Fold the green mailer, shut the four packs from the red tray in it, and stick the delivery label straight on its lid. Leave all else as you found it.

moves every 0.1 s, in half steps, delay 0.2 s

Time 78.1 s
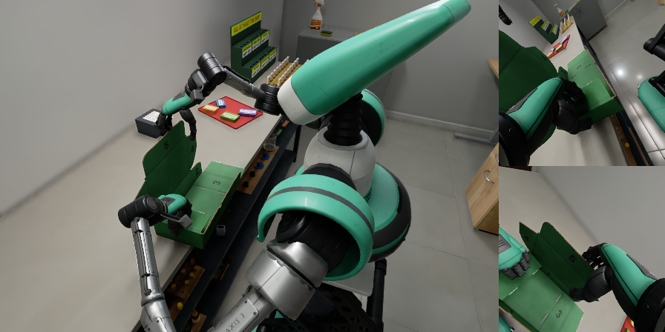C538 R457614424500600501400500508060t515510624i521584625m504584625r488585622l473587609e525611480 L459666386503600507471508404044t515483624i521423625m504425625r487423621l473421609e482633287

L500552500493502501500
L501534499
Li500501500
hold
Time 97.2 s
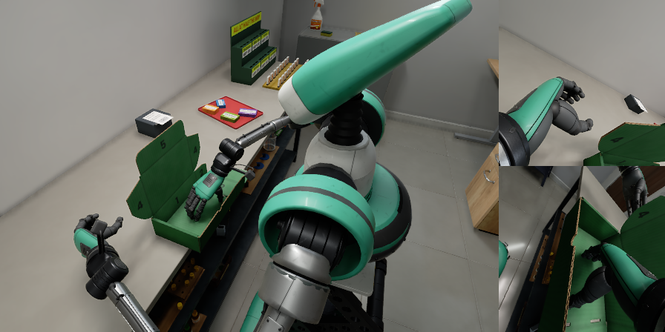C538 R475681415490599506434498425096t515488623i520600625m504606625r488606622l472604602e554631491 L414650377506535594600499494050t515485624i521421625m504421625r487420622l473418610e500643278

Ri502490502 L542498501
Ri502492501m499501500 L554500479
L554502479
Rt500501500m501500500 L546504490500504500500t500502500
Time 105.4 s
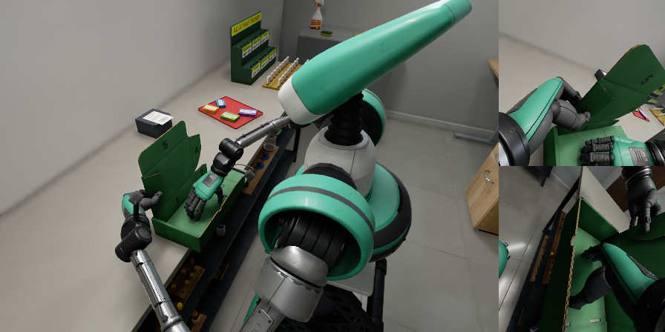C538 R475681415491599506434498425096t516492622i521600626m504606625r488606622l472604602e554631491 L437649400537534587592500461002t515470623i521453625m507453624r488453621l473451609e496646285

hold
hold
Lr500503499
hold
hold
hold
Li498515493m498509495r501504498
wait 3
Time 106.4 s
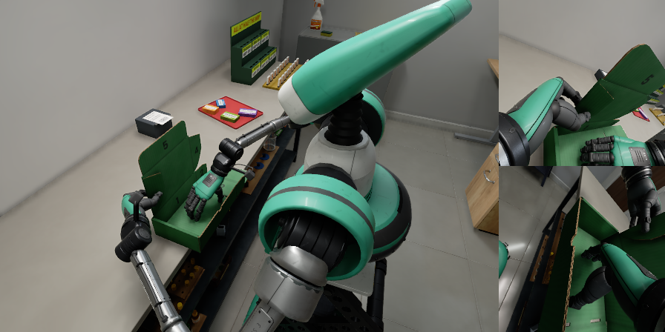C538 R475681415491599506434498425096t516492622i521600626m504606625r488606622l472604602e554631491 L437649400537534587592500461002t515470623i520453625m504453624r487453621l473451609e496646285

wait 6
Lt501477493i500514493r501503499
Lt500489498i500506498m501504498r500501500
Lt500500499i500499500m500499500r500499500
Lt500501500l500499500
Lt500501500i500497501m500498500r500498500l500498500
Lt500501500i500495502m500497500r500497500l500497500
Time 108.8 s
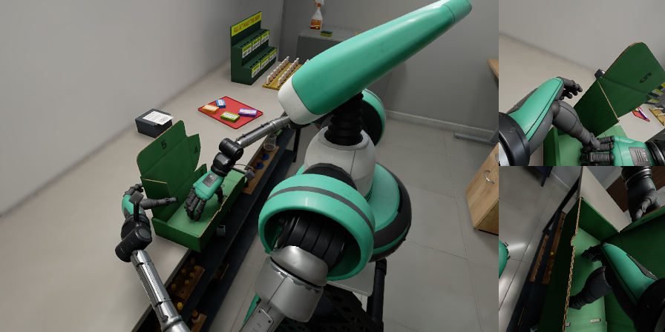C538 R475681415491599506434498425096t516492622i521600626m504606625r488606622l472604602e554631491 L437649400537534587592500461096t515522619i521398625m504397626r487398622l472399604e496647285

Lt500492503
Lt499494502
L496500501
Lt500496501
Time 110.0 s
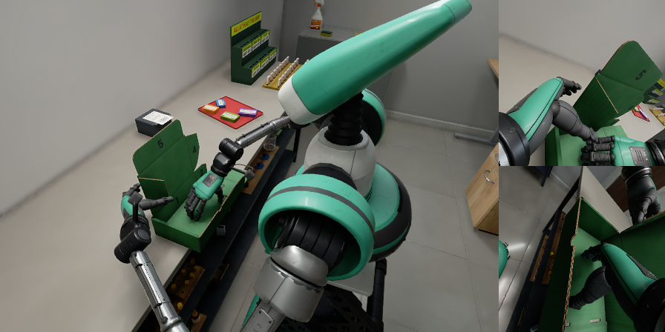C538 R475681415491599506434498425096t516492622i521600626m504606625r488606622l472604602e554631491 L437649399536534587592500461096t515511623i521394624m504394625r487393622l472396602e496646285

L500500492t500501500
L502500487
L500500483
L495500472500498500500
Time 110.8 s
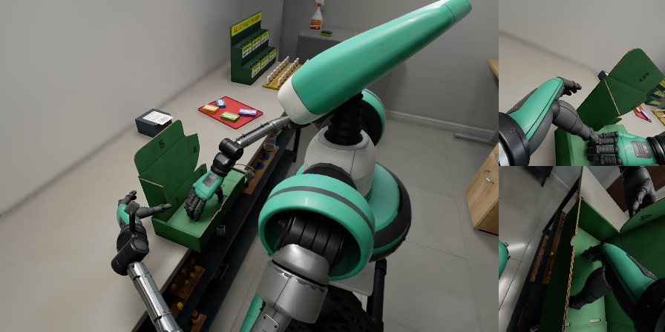C538 R475681415491599506434498425096t516492622i521600626m504606625r488606622l472604602e554631491 L436649389532534588594499466096t515512623i521394624m504394625r487393622l472396602e501642277

Rt501500500 L517500428484522521500e528478468
L536496425475540529500e525476471
L545496422472546532500
L543496423472546535500
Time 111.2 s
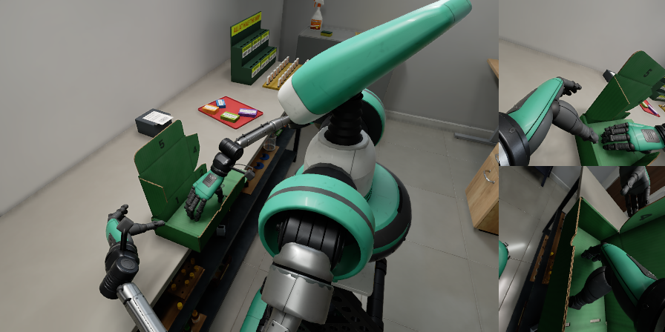C538 R475681415491599506434498425096t516492622i521600626m504606625r488606622l472604602e554630491 L438649374536547581589507456096t515512623i521394624m504394625r487393622l472396602e506637270

L543498432474546536500
Ri502491502 L540500446476546539500
L539504460482544542500
L539508474485542545500
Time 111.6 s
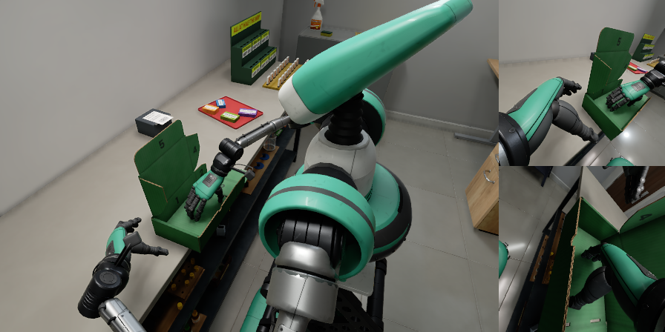C538 R475681415491599506434498425096t516492622i521600626m504606625r488606622l472604602e554630491 L447649359543570557568517428096t515512623i521394624m504394625r487393622l472396602e509632266

L539510485486540546500
L536510494489540546500
L535510500490540548500
L536512518492542546500
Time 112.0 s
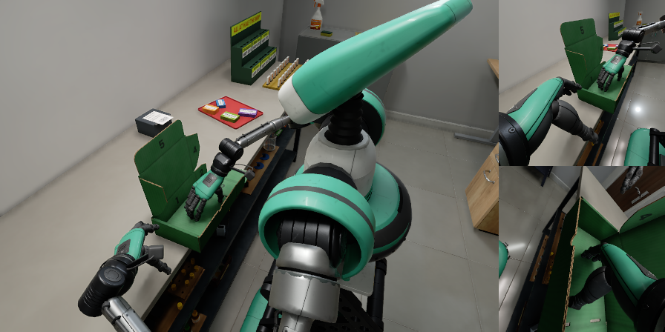C538 R475681415491599506434498425096t516492622i521600626m504606625r488606622l472604602e554630491 L455652354530587538537526411096t515512623i521394624m504394625r487393622l472396602e512633265

Ri501491502 L537516542492542544500
L535516566495540538500
L533516576498538532500e450484511
L521510557499526523500e459490512
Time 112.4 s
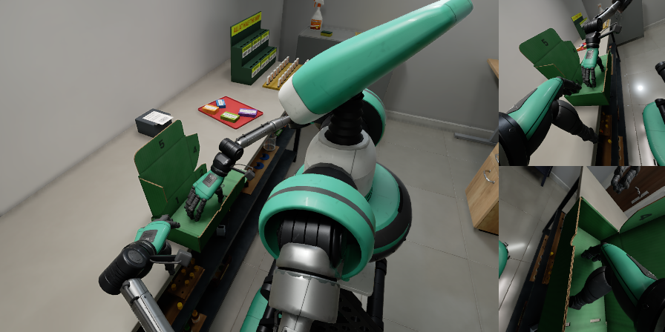C538 R475681415491599506434498425096t516492622i521600626m504606625r488606622l472604602e554630491 L462655361511596527501527404096t515512623i521394624m504394625r487393622l472396602e509633266

L508504526e481496507
L500502506
hold
Rt500498501
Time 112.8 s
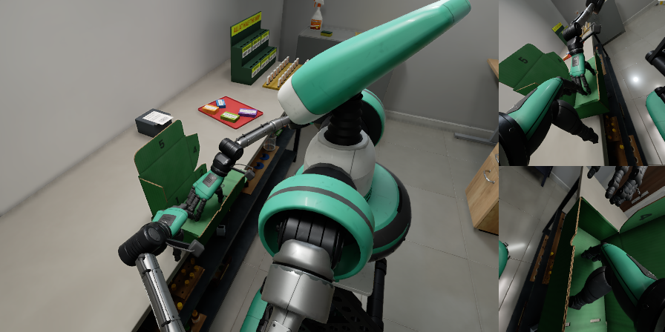C538 R475681415491599506434498425096t516492622i521600626m504606625r488606622l472604602e554631491 L465656369504597525487525404096t515512623i521394624m504394625r487393622l472396602e504631268

Rt499498501
Rt499498500
hold
Rt500501500
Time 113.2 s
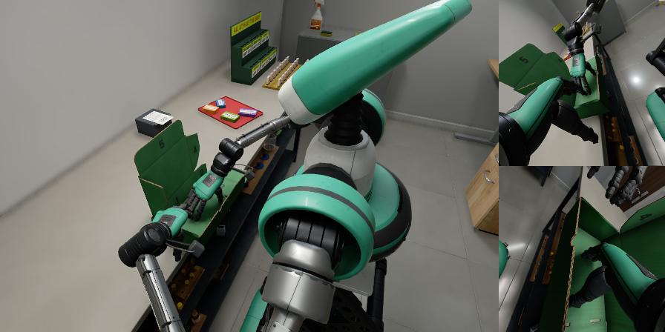C538 R475681415491599506434498425096t516490623i521600626m504606625r488606622l472604602e554631491 L465656369504597525487526404096t515512623i521394624m504394625r487393622l472396602e504631268

hold
Rt500502500
hold
Rt500502500
Rt500502501
Rt500502501
Ri501492502
hold
Rt500501500
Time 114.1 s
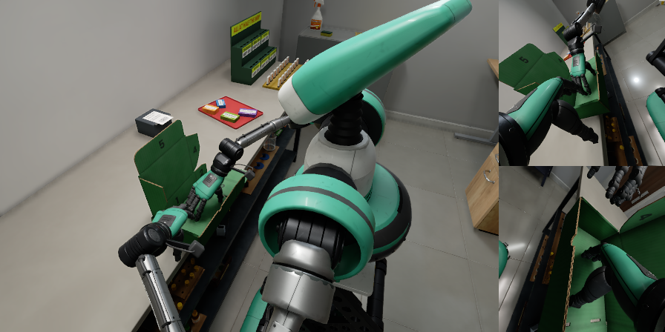C538 R475681415491599506434498425096t516491623i521600626m504606625r488606622l472604602e554631491 L465656369504597526487526404096t515512623i521394624m504394625r487393622l472396602e504631268

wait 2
Ri502493501
hold
Ri502494501
Ri501493502
Ri501491502
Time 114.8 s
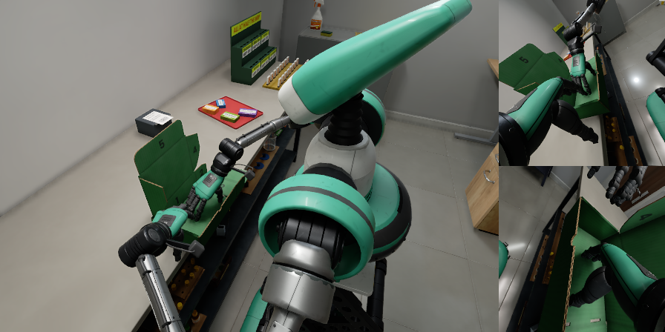C538 R475681415491599506434498425096t516492623i521601626m504606625r488606622l472604602e554631491 L465656369504597525487526404096t515512623i521394624m504394625r487393622l472396602e504631268

Ri501492502m500500501
hold
hold
hold
hold
hold
Rm499500500
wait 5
Ri502492502
hold
hold
hold
hold
Ri502493501
hold
Rm500501500
Ri502492502
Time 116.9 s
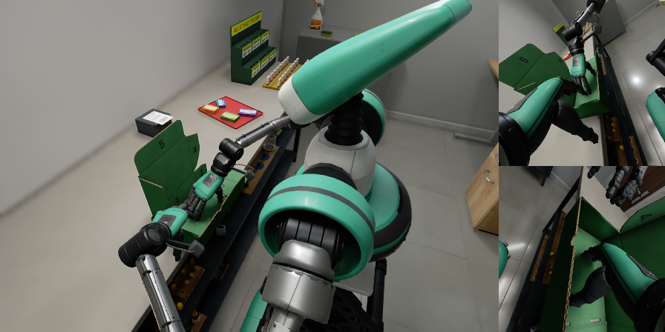C538 R475681415491599506434498425096t515492623i521600626m504606625r488606622l472604602e554631491 L465656369504597526487526404096t515512623i521394624m504394625r487393622l472396602e504631268

Ri502490503
Rt500503502i501490503m500499500r500499500l500499500
R503512503t499512502i500490501m500493500r500494500l500495503
R503504503t499515501i500492500m500488500r500489500l500492504
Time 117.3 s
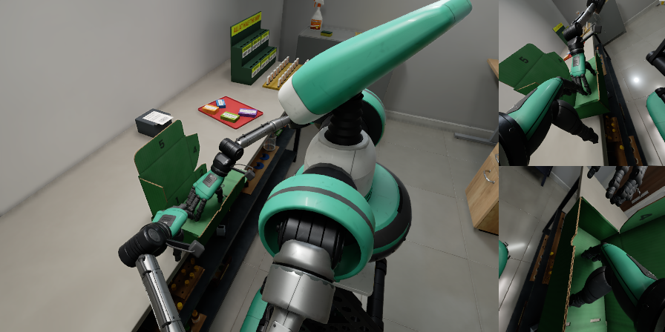C538 R475681415491599506434498425096t516492624i521600626m504606625r488606622l472604603e554631491 L465656369504597526487526404096t515512623i521394624m504394625r487393622l472396602e504631268

R504496504t500510500i500491499m500487500r500489500
R501488504i501489500m500488500r500489500l500493503
R500468506i501489500m500488500r500489500l500494503
R501444507500500500500t500500498i500488500m500488500r500489500l500490502
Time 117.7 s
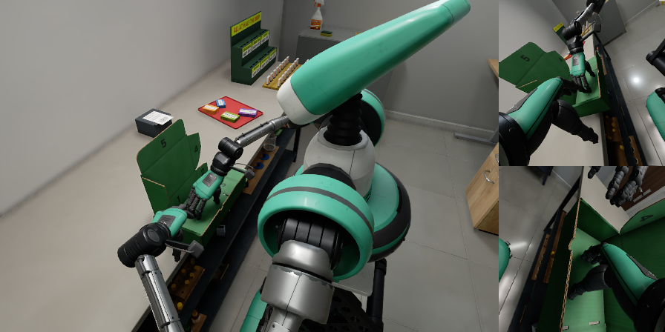C538 R475679415493599508434501425072t515505627i521591625m504592625r488593622l472595607e553630491 L464657369504597525487526404096t515512623i521394624m504394625r487393622l472396602e504631268

R514440541490496501500t500507499i500489500m500488500r500489500l500491502
R530450584479490504500t500510500i500495500m500495500r500495500l500489500 L501500501
R538464618472488505500t500510500i500496500m500496500r500495500l500495500 L509500524497502500500
R539472631469490508500i500495500m500497500l500496500 L517502556494506503500
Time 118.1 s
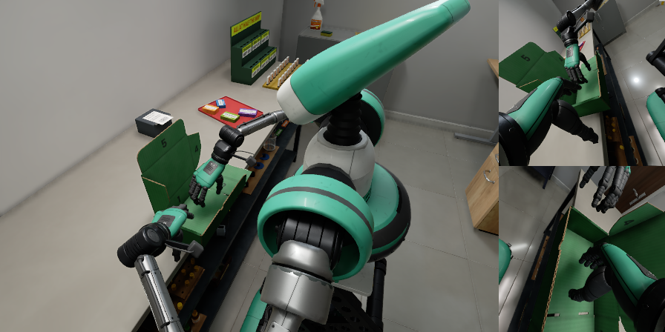C538 R478669423492600501437495423054t515510625i521579626m504579625r488580622l472583609e561623496 L464657369504597526487526404096t515512623i521394624m504394625r487393622l472396602e504631268

R532482635473492509500t500498500i500499500m500499500r500499500 L523506577487502507500
R526490635478494512500t500502500m500499500r500499500 L527508587480496511500
R523494635481496512500i500501500 L532508589477492514500
R525498634483496511500 L531510591476492515500
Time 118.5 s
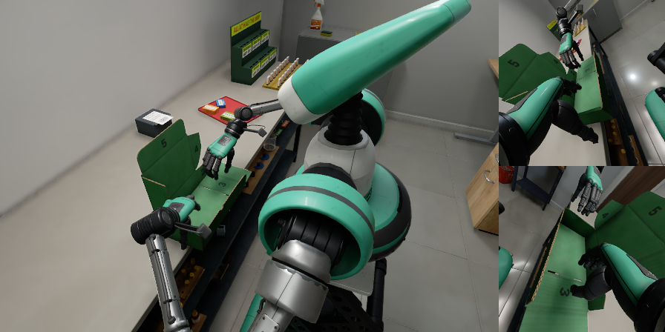C538 R484664449485597481443476422048t515514625i521577626m504577625r488579622l472580609e583613500 L468658382501599516486516402096t515512623i521394624m504394625r487393622l472396602e494636277

R509514605488496508500 L522524581478492515500
R487538565 L504544568483492511500
R481538526e473522501 L485562545491496505500
R489520505 L471570525
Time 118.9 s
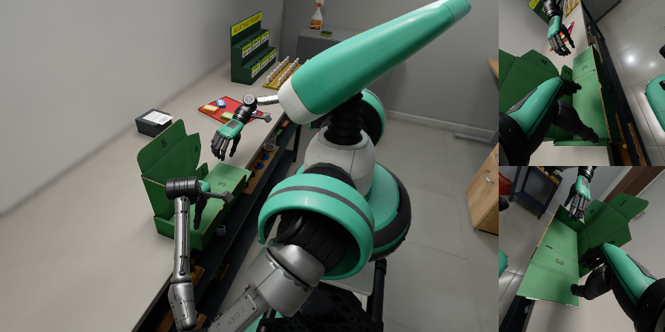C538 R486667471480594472446466423045t515516625i521577626m504577625r488578622l472580609e587613500 L472663399491600500491499400096t515512623i521394624m504394625r487393622l472396602e484644297

L476552509501500501500
R501498499500500500500 L489522503
hold
hold
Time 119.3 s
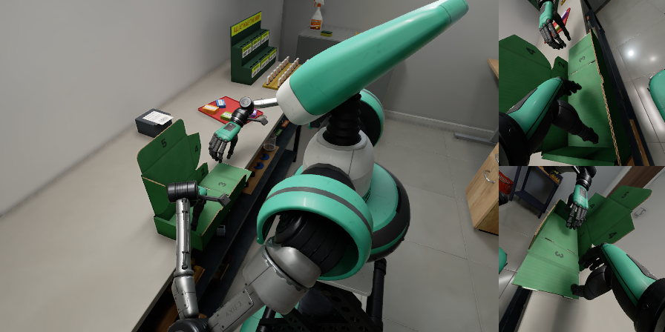C538 R484670471480594472446466423045t515517625i521577626m504577625r488578622l472580609e585614500 L468674402490600499491498400096t515512623i521394624m504394625r487393622l472396602e485647300

hold
hold
R500500497 L500500497
R500498497
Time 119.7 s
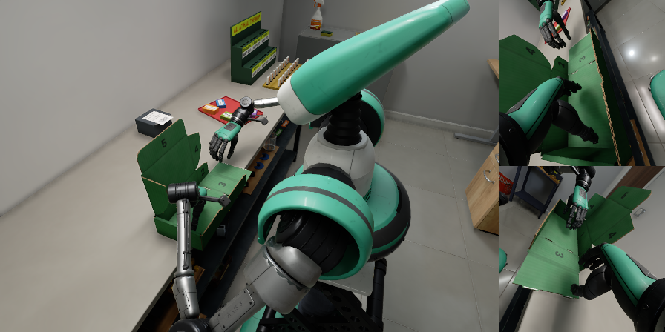C538 R484670472480594472446466423045t515517625i521577626m504577625r488578622l472580609e585614500 L468674402490599499491498400096t515512623i521394624m504394625r487393622l472396602e485647300

L501498499
hold
hold
R500500500
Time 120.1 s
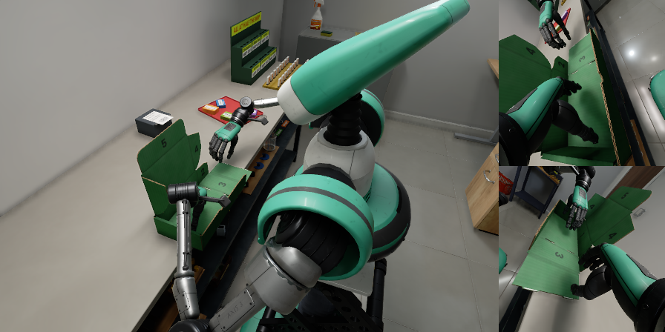C538 R484669471480594472446466423045t515517625i521577626m504576625r488578622l472580609e585614500 L468673402490599499491498400096t515512623i521394624m504394625r487393622l472396602e485647300

L500506500
L498522504
L496534507
L496534507
L497530503
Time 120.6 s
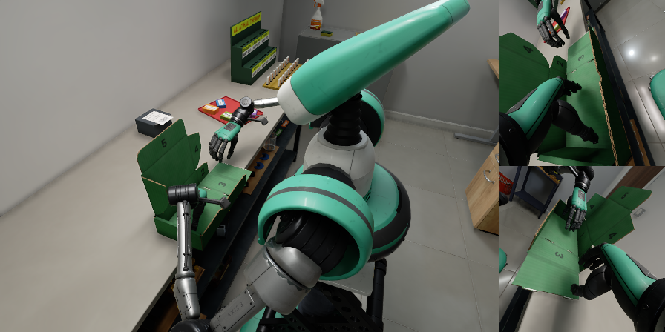C538 R484670471480594472446466423045t515517625i521577626m504576625r488578622l472580609e585614500 L467677403490599499491498400096t515512623i521394624m504394625r487393622l472396602e486648300

L500530500
L501526499
hold
L500520497m501499502
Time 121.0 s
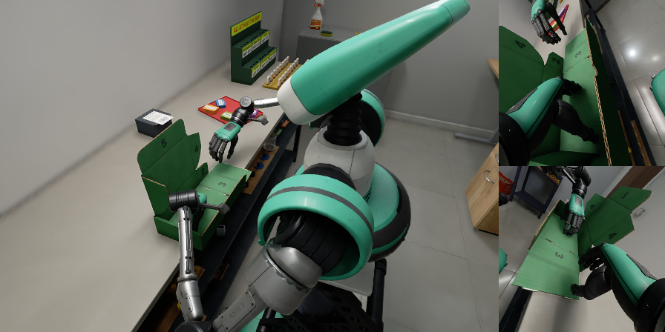C538 R484669471480594472446466423045t515517625i521577626m504577625r488578622l472580609e585614500 L467681403489599501491500400096t515512623i521394624m503394624r487393622l472396602e487649300

Lt501500500
Li501500500
Lt501499500m501499502
hold
Lm501499502
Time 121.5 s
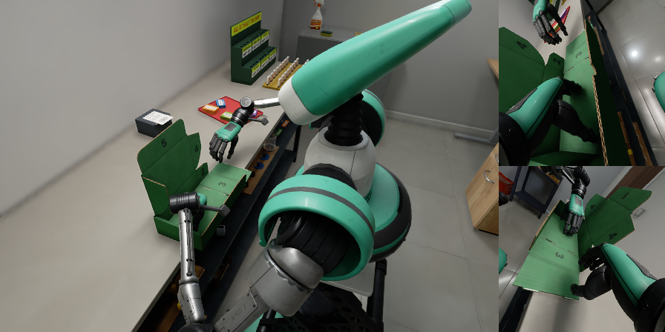C538 R484669471480594472446466423045t515517625i521577626m504577625r488578622l472580609e585614500 L467682403489599502491501400096t514513623i521395624m504394624r487393622l472396602e488649299

Rr500490500l500491500 Lt502499501
Rr498491500l499488500
Rr499487497l499488500 Lt502498501m501498502
Rr500487496l500488499
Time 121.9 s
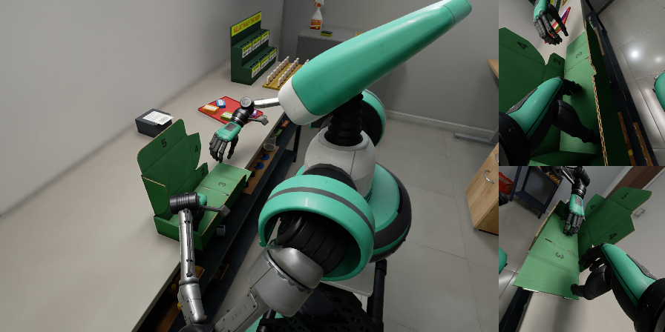C538 R484669471480594472446466423045t515517625i521577626m504576625r487571622l472572610e585614500 L467681403489599503491502400096t515513623i521395625m504395625r487393622l472396602e488649299

Rr501488496l502489498
Rr501488495l503489497
Rr501489494l504490497
Rr501489494l504490496 Lt501498500m501497500
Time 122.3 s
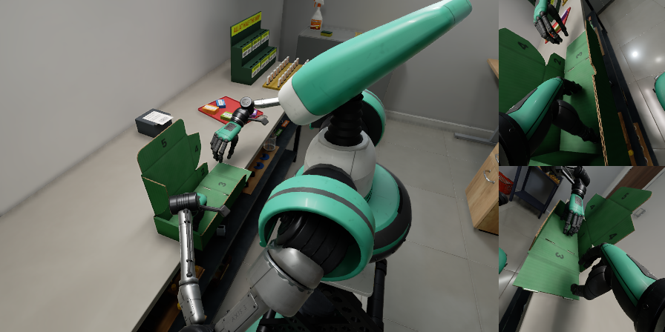C538 R484669471480594472446466423045t515517625i521577626m504577625r487556617l473558608e585614500 L467681403489599503491502400096t515512623i521396625m504394626r487393622l472396602e488649299

Rr502490493l504491495
Rr502490493l504491495
Rr501491492l503491494
Rr501491492l503492494 Lt502497501
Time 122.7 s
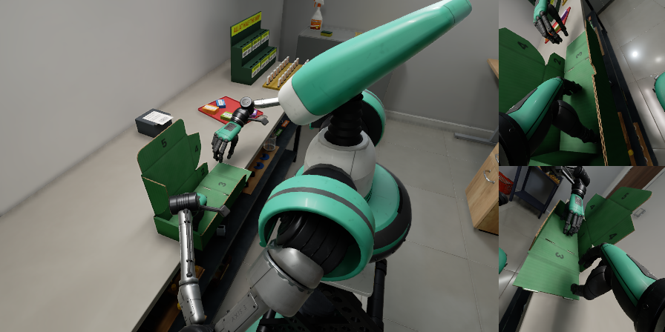C538 R484669471480594472446466423045t515517625i521577626m504576625r489542608l478546602e585614500 L467681403489599503491502400096t515512622i521396625m504394625r487393622l472396602e488649299

Rr501492491l504492493 Lt502496501
Rr501492491l505493493
Rr501493491l504493493 Li499498499
R497502506r501494490l504494492
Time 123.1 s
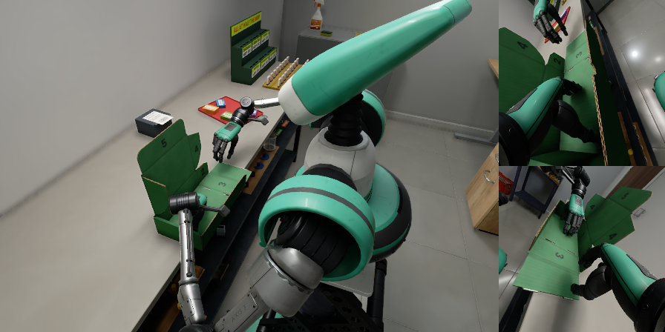C538 R484669471480594472446466423045t515517625i521577626m504577625r491531598l480535594e585614500 L467681403489599503491502400096t515512623i521395625m504393625r487393622l472396602e488649299

Rr501494490l504495492 Li499497499
Rr501496491l504496493
Rr500498493l503498494 Li500496499
Rr500499495l503499495 Li501500500
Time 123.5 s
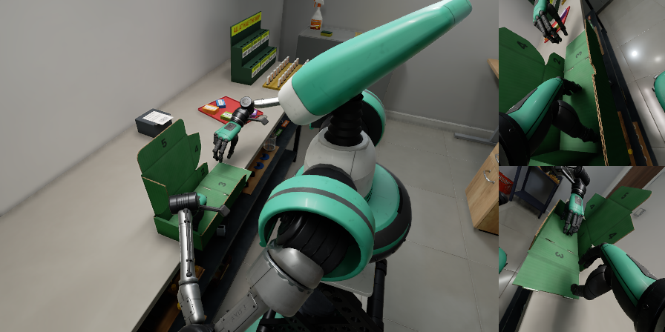C538 R484669471480594472446466423045t515517625i521577626m504577625r492524586l482528585e585614500 L467681403489599502491501400096t515511623i520394624m504393625r487393622l472396602e488649299

Rr499500496l503500496
Rr499501496l503500496
Rl503500496
Rr500501497l503500496
Rr500501497l503500496
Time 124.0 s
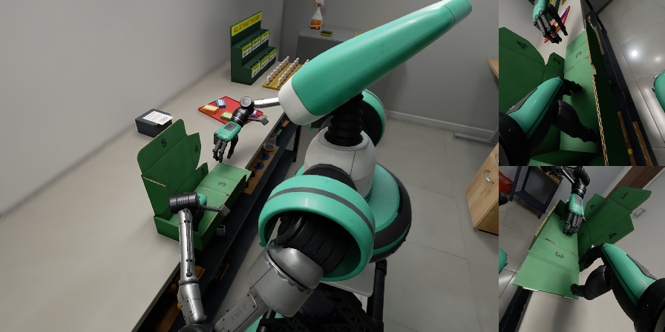C538 R484669471480594472446466423045t515517625i521577626m504577625r492524577l482527578e585614500 L467681403489599502491501400096t515511623i521395625m504393625r487393622l472396602e488649299

Rr499502497l502500496 Lm501499501
Rr499502497l502501496
Rr499502497l502501496 Li500498499
Rr499502497l502501496
Rr499502497l502501496
Rr499502497l502501496 Li500497499
Rr500502497l502501496 Li500496499
Rr500502497l502501496
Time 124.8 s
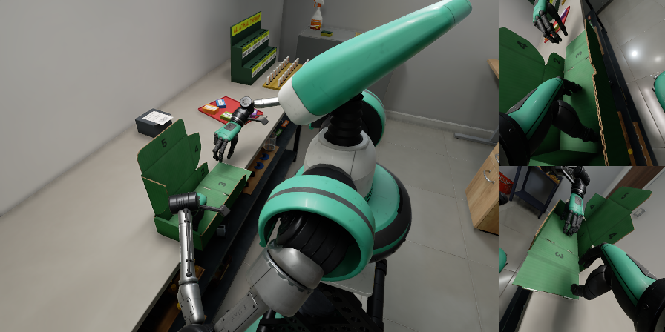C538 R484669471480594472446466423045t515517625i521577626m504577625r492528569l482528571e585614500 L467681403489599502491501400096t515511623i521396625m504393625r487393622l472396602e488649299

Rr500502497l501501496 Li500499500
Rr499502497l501501497 Li500501500
Rr499503498l501501497
Rr499503498l501502497 Lm501500501
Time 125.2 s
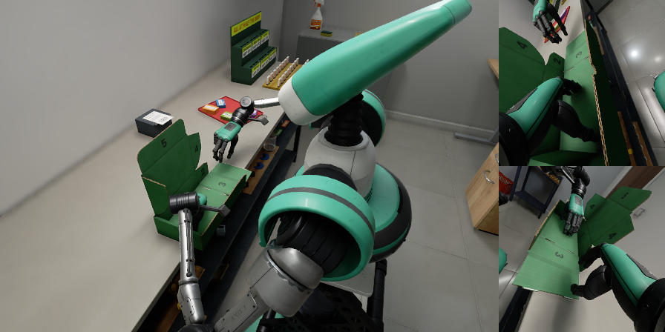C538 R484669471480594472446466423045t515517625i521577626m504577625r492530565l482529567e585614500 L467681403489599502491501400096t515511623i521393624m504393625r487393622l472396602e488649299

Rr499503498l501502497
Rr499503498l501502497
Rr499503498l501502497 Li500496498
Rr499503498l500502497
Rr500503498l500502497 Li501495498
Rl500502497 Li501495498
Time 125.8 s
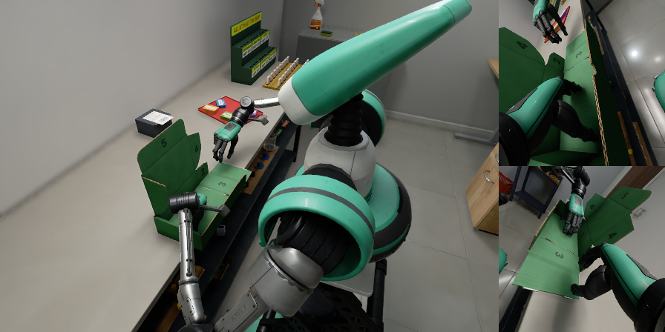C538 R484669471480594472446466423045t515517625i521577626m504576625r490537560l480533560e585614500 L467681403489599502491501400096t515511623i521397625m504393625r487393622l472396602e488649299

Rr500501499l500502497 Li501494498
Rl500502497
Rl500502497 Li500495498
Rl500502498 Li499500500
Rl500502498 Li500502501
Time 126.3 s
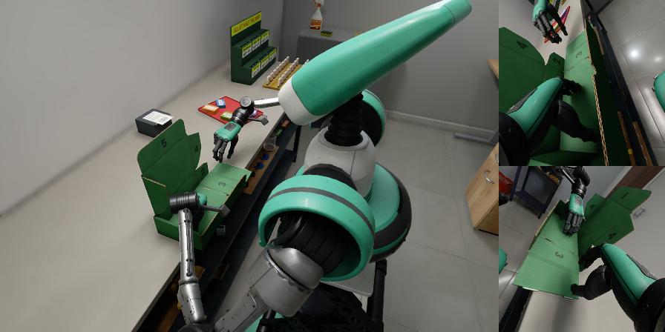C538 R484669471480594472446466423045t515517625i521577626m504577625r490538558l479536556e585614500 L467681403489599502491501400096t515511623i521392623m504393625r487393622l472396602e488649299

Li500502501m501500502
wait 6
Lm501499501
hold
Lt501498500
hold
Lm501499500
Lt501497500
Re500510497
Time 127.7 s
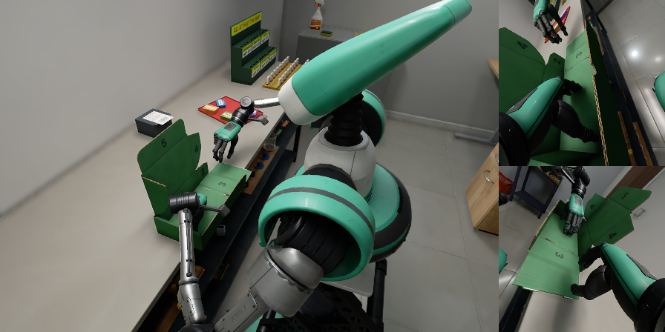C538 R484669471480594472446466423045t515517625i521577626m504576625r490538558l479538554e585614500 L467681403489599502491501400096t515511623i521394624m504394626r487393622l472396602e488649299

R497502500e503522494
Re503530492
Re505534490
Re503536489 Lm501500502
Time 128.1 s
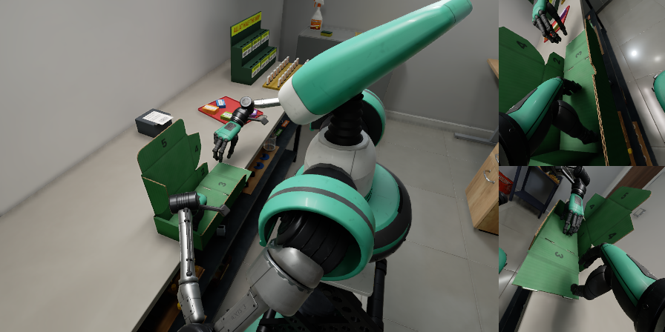C538 R484669471480594472446466423045t515517625i521577626m504576625r490538558l479538554e586617499 L467681403489599502491501400096t515511622i521394624m504393625r487393622l472396602e488649299

Re503542486
Re500546483 Lm500501502
Re499550479
Re496554476
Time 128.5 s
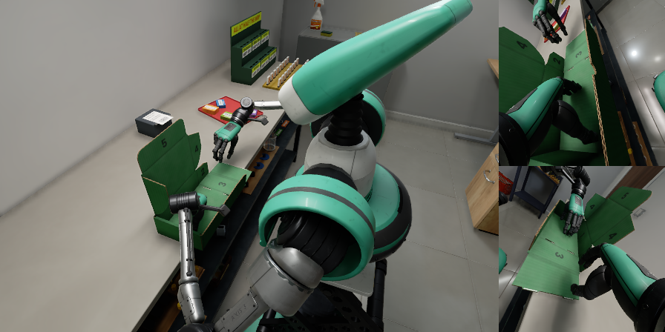C538 R484669471480594472446466423045t515517625i521577626m504576625r490538558l479538554e586626496 L467681403489599502491501400096t515511622i521394624m504393625r487393622l472396602e488649299

R497502500e492558471
Re488560467 Lm501501501
Re484562463 Lt502498501
R488504508e474556464
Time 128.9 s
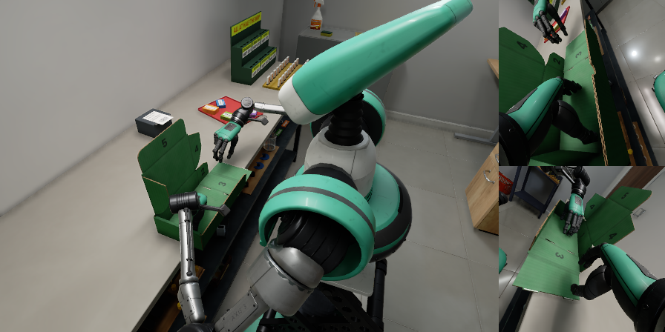C538 R484670471480594472446466423045t515517625i521577626m504576625r490538558l479538554e585637490 L467681403489599502491501400096t515510622i521394624m503393625r487393622l472396602e488649299

R465512522494500503500
R441518534491500505500
R427524539488500508500
R431520526490500507500 Lm502502501
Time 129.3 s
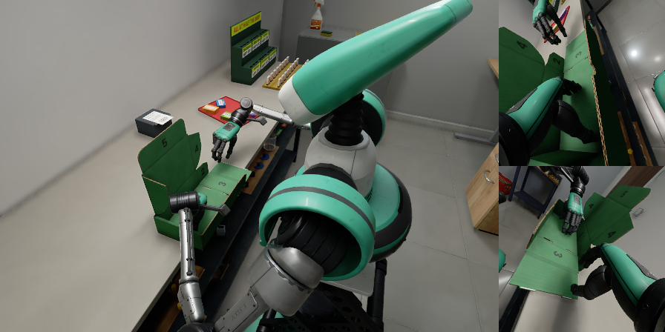C538 R480671474478593470447463424045t515517625i521577626m504576625r490538558l479538554e577646485 L467681403489599502491501400096t515510623i521394624m504393625r487393622l472396602e488649299

R451512494494500506500
R470506468
R480502456
R497500456500504500500 Lm501502502
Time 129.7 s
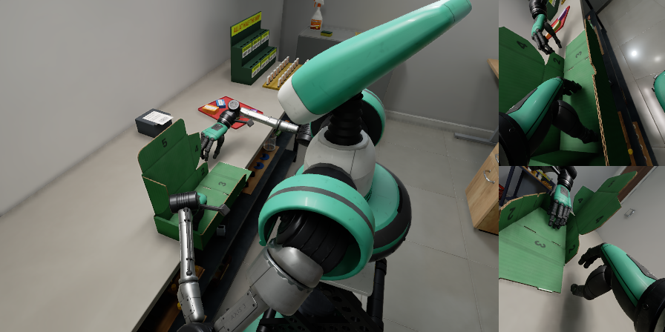C538 R468674476475590464449456426045t515517625i521577626m504576625r490538558l479538554e566648482 L467681403489599502491501400096t516511623i521394624m504393625r487393622l472396602e488649299

R534502454500510500500 Lm501502502
R562502452500516500500
R566502448500522500500 Lt501498500
R553502439500526500500
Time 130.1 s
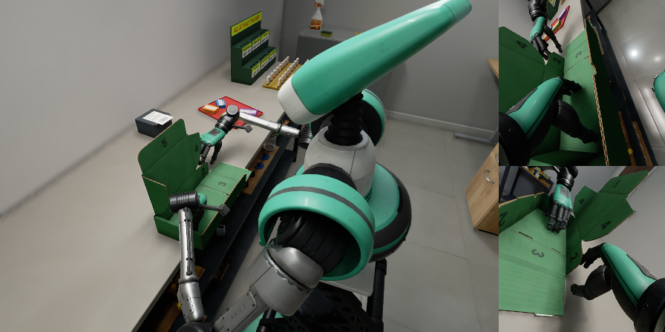C538 R471674466473590466445457429045t515517625i521577626m504576625r490538558l479538554e577651481 L467681403489599502491501400096t516510623i521394624m504393625r487393622l472396602e487649299

R533504427500530500500
R516502421500536500500
R498502419499540501500
R479500423499540501500 Lm501503502
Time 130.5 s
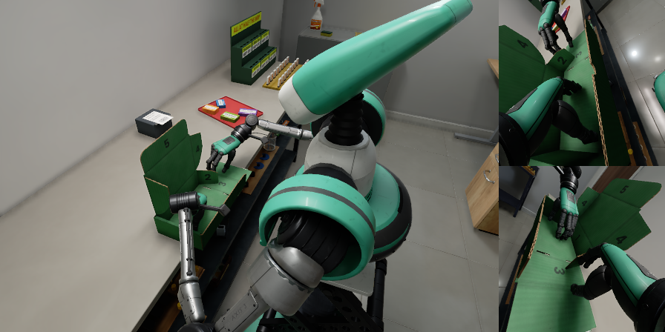C538 R481674453467590473431457441045t515517625i521576626m504576625r490538558l479538554e595651476 L467681403489599502491501400096t515510622i521394624m504393625r487393622l472396602e488649299

R464500433499538501500i500501500
R452500446499538501500m500501500
R444502465500536500500
R450500479500528500500
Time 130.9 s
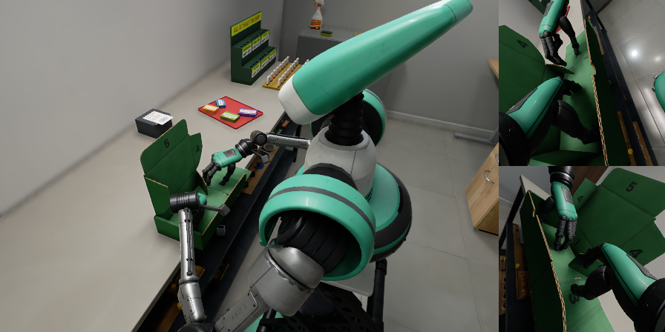C538 R476674439460590482418456463044t515517625i521577626m504575625r490538558l479538554e595659467 L467681403489599502491501400096t515510622i521394624m504393625r487393622l472396602e488649299

R471500492
R500502503501500501500
R531504515503484500500 Lm502504501
R550504530501470499500e545448573
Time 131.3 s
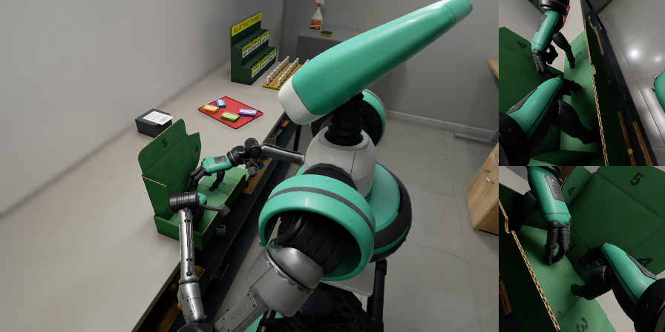C538 R469674435457590488413456477044t515517625i521577626m504574625r490538558l479538554e590664459 L467681403489599502491501400096t515510622i521394624m504393625r487393622l472396602e488649299

R557502554500460497500e542438579
R553502574500454497500e529440569
R550498582502452496500e514446558
R547492582504454493500e500454550
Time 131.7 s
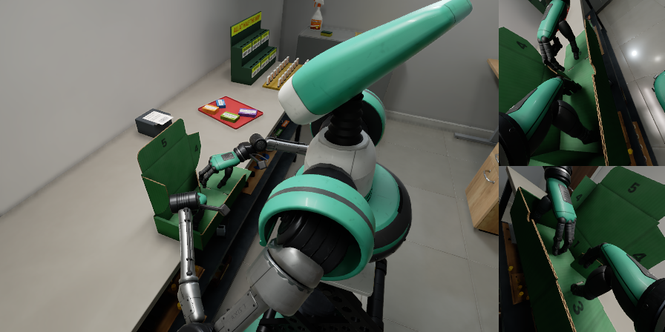C538 R479674442461590481420457458045t515517625i521577626m504577625r490538558l479538554e598653473 L467681403489599502491501400096t515510622i521394624m504393625r487393622l472396602e487649299

R549490581506454492500 Lm502504502
R545492573506458492500
R526494547503472494500 Lm501505502
R508496520
